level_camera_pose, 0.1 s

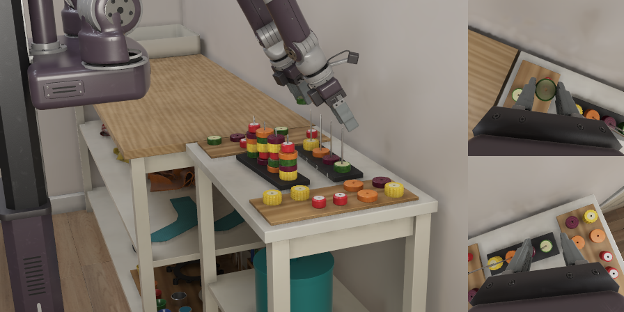R 255 491 1643, 50 86 8, 16 0 -99, 56. L 180 509 1954, 44 86 25, 50 0 -87, 40. Base. Camera 638, -1 33 94, 100 4 0
R564623661550586508516500401056 L545627739544586525550500413040 B500500500

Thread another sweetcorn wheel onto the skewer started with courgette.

R568621654550586500499501400056 L544622726545586522543500410038
